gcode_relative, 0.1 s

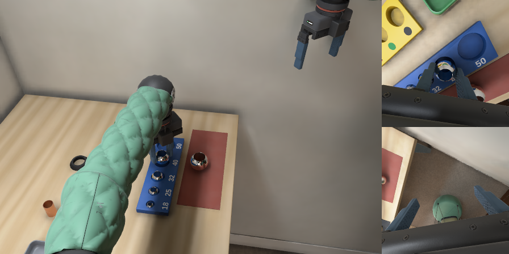R 830 -151 273, 0 0 -100, 0 -100 0, 110. L 921 257 42, -1 0 -100, 3 -100 0, 39. Camera 330 502 734, 64 -36 -68, -50 -87 0

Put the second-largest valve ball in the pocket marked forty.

T1 G91 G1 X0.0 Y-0.1 Z0.0
T2 G91 G1 X0.5 Y0.6 Z-4.2 A0.0 B0.0 C0.0 S33.3
